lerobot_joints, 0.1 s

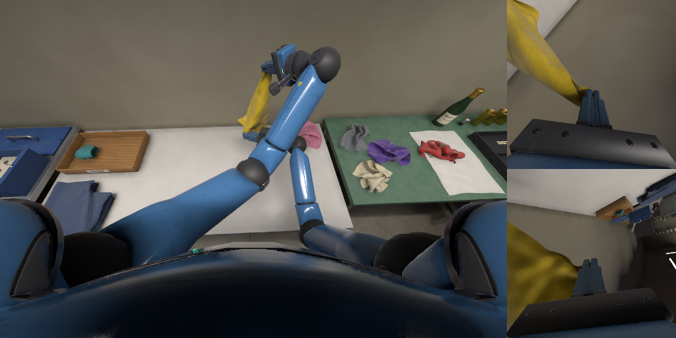R joints -7 12 100 62 -65 -51, 592 31 296, 44 87 -24, -87 47 12, 2. L joints -42 55 80 -65 -99 -35, 669 -43 545, 73 54 -41, 22 38 90, 2. Torso joints 752. Base. Head 0 60. Camera 97 0 861, 50 0 -87, 0 -100 0
{"right_j1.pos": -7.4, "right_j2.pos": 11.6, "right_j3.pos": 99.9, "right_j4.pos": 62.2, "right_j5.pos": -65.4, "right_j6.pos": -50.7, "right_grip.pos": 2, "left_j1.pos": -41.7, "left_j2.pos": 55.2, "left_j3.pos": 79.7, "left_j4.pos": -64.6, "left_j5.pos": -99.1, "left_j6.pos": -35.3, "left_grip.pos": 2, "t1.pos": 751.9, "forward.pos": 0.0, "left.pos": 0.0, "turn_left.pos": 0.0, "pan.pos": 0.0, "tilt.pos": 60.0}

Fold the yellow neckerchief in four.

{"right_j1.pos": -7.9, "right_j2.pos": 9.6, "right_j3.pos": 104.0, "right_j4.pos": 61.4, "right_j5.pos": -66.5, "right_j6.pos": -47.9, "right_grip.pos": 4, "left_j1.pos": -41.6, "left_j2.pos": 55.4, "left_j3.pos": 79.0, "left_j4.pos": -64.4, "left_j5.pos": -98.7, "left_j6.pos": -34.8, "left_grip.pos": 0, "t1.pos": 751.9, "forward.pos": -0.1, "left.pos": 0.1, "turn_left.pos": 0.0, "pan.pos": 0.0, "tilt.pos": 60.0}
